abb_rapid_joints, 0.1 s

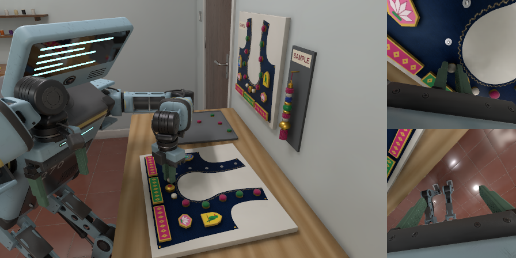R joints 151 52 -76 126 -56 107 -99, 357 -213 219, 0 0 -100, 0 -100 0, 110. L joints 120 33 -80 116 -90 99 -28, 451 114 37, 0 0 -100, 94 -34 0, 17. Torso joints 282. Base. Camera 811 -576 590, -33 84 -43, 93 36 -1
T_ROB_R: MoveAbsJ [150.6,51.7,-76.3,125.7,-56.0,106.6,-99.0], vmax, fine, tool0;
T_ROB_R: g_MoveTo 110.0;
T_ROB_L: MoveAbsJ [120.5,33.4,-79.9,115.6,-89.9,98.5,-28.2], vmax, fine, tool0;
T_ROB_L: g_MoveTo 16.6;
Set_torso [281.6];
Set_base [0.0,0.0,0.0];

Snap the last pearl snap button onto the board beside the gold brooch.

T_ROB_R: MoveAbsJ [150.5,51.6,-76.4,125.4,-56.1,106.6,-99.1], vmax, fine, tool0;
T_ROB_L: MoveAbsJ [119.5,33.5,-80.6,115.3,-91.2,97.8,-28.7], vmax, fine, tool0;
T_ROB_L: g_MoveTo 0.0;
Set_base [-0.1,0.0,0.0];
